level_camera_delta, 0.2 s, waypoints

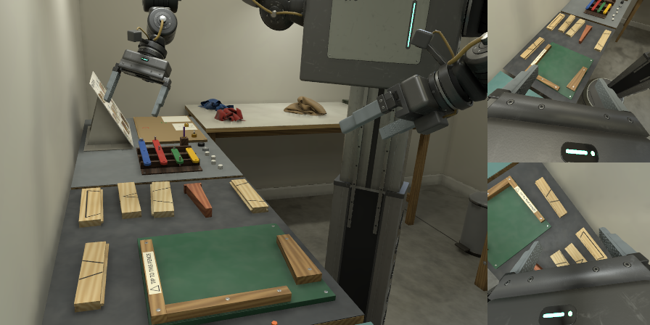R -258 190 981, -27 84 -46, -96 -22 17, 110. L 211 155 666, -62 58 53, 75 22 63, 110. Base. Camera 1361, 1 32 95, 100 -4 0

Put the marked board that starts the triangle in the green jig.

R477531497507485503500 L501501499 B500500500
